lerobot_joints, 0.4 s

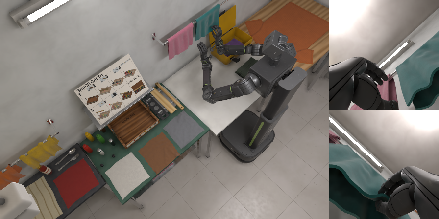R joints 47 11 -57 71 -119 -71 130, 629 -31 407, 87 0 50, -50 0 87, 10, tips 13 31 103, 18 53 105, 4 55 105, -10 55 102, -23 56 92. L joints 38 28 -53 87 -118 -72 134, 591 138 383, 87 0 50, 50 0 -87, 40, tips 13 -13 104, 18 -65 105, 3 -65 105, -11 -66 102, -23 -67 92. Torso joints 778. Base. Camera -370 1091 1821, 43 -23 -87, -63 -77 -10
{"right_j1.pos": 47.3, "right_j2.pos": 10.6, "right_j3.pos": -57.4, "right_j4.pos": 71.0, "right_j5.pos": -119.2, "right_j6.pos": -71.2, "right_j7.pos": 130.4, "right_grip.pos": 12, "right_thumb_x.pos": 13.2, "right_thumb_y.pos": 31.0, "right_thumb_z.pos": 102.5, "right_index_x.pos": 17.7, "right_index_y.pos": 52.6, "right_index_z.pos": 104.7, "right_middle_x.pos": 3.6, "right_middle_y.pos": 54.6, "right_middle_z.pos": 104.8, "right_ring_x.pos": -10.5, "right_ring_y.pos": 54.8, "right_ring_z.pos": 102.0, "right_little_x.pos": -22.9, "right_little_y.pos": 56.3, "right_little_z.pos": 91.7, "left_j1.pos": 37.7, "left_j2.pos": 28.0, "left_j3.pos": -53.4, "left_j4.pos": 86.9, "left_j5.pos": -118.3, "left_j6.pos": -72.0, "left_j7.pos": 133.9, "left_grip.pos": 49, "left_thumb_x.pos": 12.8, "left_thumb_y.pos": -13.0, "left_thumb_z.pos": 104.4, "left_index_x.pos": 17.8, "left_index_y.pos": -65.1, "left_index_z.pos": 105.3, "left_middle_x.pos": 3.5, "left_middle_y.pos": -65.4, "left_middle_z.pos": 105.2, "left_ring_x.pos": -10.6, "left_ring_y.pos": -66.3, "left_ring_z.pos": 102.4, "left_little_x.pos": -23.4, "left_little_y.pos": -67.5, "left_little_z.pos": 91.8, "t1.pos": 778.2, "forward.pos": 0.0, "left.pos": 0.0, "turn_left.pos": 0.0}

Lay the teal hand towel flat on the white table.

{"right_j1.pos": 47.3, "right_j2.pos": 10.6, "right_j3.pos": -57.4, "right_j4.pos": 71.2, "right_j5.pos": -119.2, "right_j6.pos": -71.1, "right_j7.pos": 130.2, "right_grip.pos": 27, "right_thumb_x.pos": 12.8, "right_thumb_y.pos": 21.9, "right_thumb_z.pos": 104.5, "right_index_x.pos": 17.7, "right_index_y.pos": 56.5, "right_index_z.pos": 105.6, "right_middle_x.pos": 3.6, "right_middle_y.pos": 56.1, "right_middle_z.pos": 105.5, "right_ring_x.pos": -10.4, "right_ring_y.pos": 57.0, "right_ring_z.pos": 102.0, "right_little_x.pos": -22.9, "right_little_y.pos": 58.5, "right_little_z.pos": 91.7, "left_j1.pos": 37.7, "left_j2.pos": 28.0, "left_j3.pos": -53.4, "left_j4.pos": 86.9, "left_j5.pos": -118.3, "left_j6.pos": -72.0, "left_j7.pos": 133.9, "left_grip.pos": 49, "left_thumb_x.pos": 12.9, "left_thumb_y.pos": -12.9, "left_thumb_z.pos": 104.4, "left_index_x.pos": 17.7, "left_index_y.pos": -64.9, "left_index_z.pos": 105.2, "left_middle_x.pos": 3.5, "left_middle_y.pos": -65.1, "left_middle_z.pos": 105.2, "left_ring_x.pos": -10.6, "left_ring_y.pos": -66.3, "left_ring_z.pos": 102.4, "left_little_x.pos": -23.3, "left_little_y.pos": -67.6, "left_little_z.pos": 91.8, "t1.pos": 778.2, "forward.pos": 0.0, "left.pos": 0.1, "turn_left.pos": 0.0}
